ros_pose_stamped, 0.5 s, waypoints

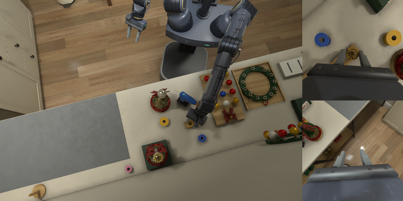R 302 -413 1067, 50 -18 -84, -34 -94 0, 47. L 722 23 877, 36 -14 -92, -35 -94 0, 41. Base. Camera 885 -197 2039, -23 -4 -97, -17 99 0
right_pose: {position: {x: 0.3017, y: -0.4134, z: 1.0675}, orientation: {x: 0.946, y: -0.166, z: 0.275, w: 0.050}}
right_gripper: {position: 0.0469}
left_pose: {position: {x: 0.7221, y: 0.0231, z: 0.8770}, orientation: {x: 0.965, y: -0.174, z: 0.191, w: 0.036}}
left_gripper: {position: 0.0407}
base: {forward: 0.0000, left: 0.0000, turn_left: 0.000}

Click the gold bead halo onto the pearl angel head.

right_pose: {position: {x: 0.3014, y: -0.4133, z: 1.0676}, orientation: {x: 0.946, y: -0.166, z: 0.275, w: 0.050}}
left_pose: {position: {x: 0.6508, y: -0.0690, z: 1.0327}, orientation: {x: 0.921, y: -0.290, z: 0.185, w: 0.182}}
left_gripper: {position: 0.0351}
